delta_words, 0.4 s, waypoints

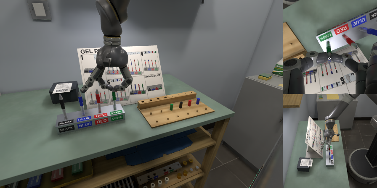R -108 253 522, -5 100 1, -100 -5 7, 3, tips 0 -15 158, 30 111 168, 0 11 160, -30 108 169. Camera 389, 1 46 89, 100 -3 0

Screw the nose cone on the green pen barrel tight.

R down 1 away 1 cw 17 close 3t500513492i500503497m500480488r500498501
